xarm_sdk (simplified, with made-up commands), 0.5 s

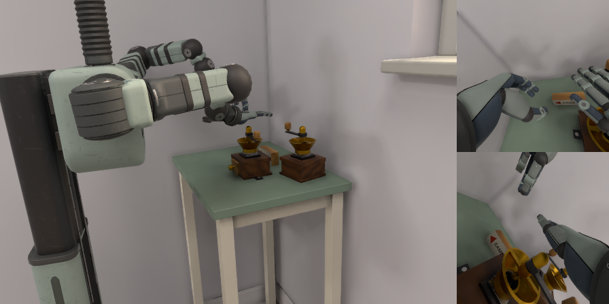R 486 267 135, 40 24 -88, 77 43 47, 24, tips 46 88 62, 23 120 81, 4 128 86, -15 122 82. L 475 372 203, 25 -27 -93, -75 -66 0, 34, tips 13 -16 104, 20 -62 106, 5 -63 106, -8 -34 55. Base. Camera 163 -906 429, 19 94 -28, 97 -21 -7
right.set_servo_cartesian([486.0, 267.5, 135.1, 152.1, -0.9, 119.9])
right.set_gripper_position(256)
right.move_thumb(46.3, 87.5, 62.0)
right.move_index(22.5, 120.5, 81.5)
right.move_middle(3.6, 128.4, 86.0)
right.move_ring(-14.6, 121.9, 81.8)
left.set_servo_cartesian([474.9, 372.2, 202.8, -179.9, -21.6, -48.5])
left.set_gripper_position(358)
left.move_thumb(12.8, -16.2, 104.4)
left.move_index(19.9, -62.4, 105.5)
left.move_middle(5.0, -63.1, 105.5)
left.move_ring(-8.2, -33.8, 55.2)
base.move(0.0, 0.0, 0.0)

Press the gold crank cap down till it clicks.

right.set_servo_cartesian([440.9, 241.3, 201.2, 152.0, -0.8, 119.9])
right.set_gripper_position(257)
right.move_thumb(46.2, 87.6, 62.0)
right.move_index(22.5, 120.0, 81.3)
right.move_ring(-15.3, 121.7, 81.3)
left.set_servo_cartesian([474.3, 371.7, 203.2, -179.9, -21.6, -48.5])
left.set_gripper_position(360)
left.move_thumb(12.7, -16.4, 104.4)
left.move_index(19.9, -62.3, 105.5)
left.move_middle(4.9, -63.8, 105.5)
left.move_ring(-8.3, -33.7, 55.1)
base.move(0.0, -0.1, 0.0)
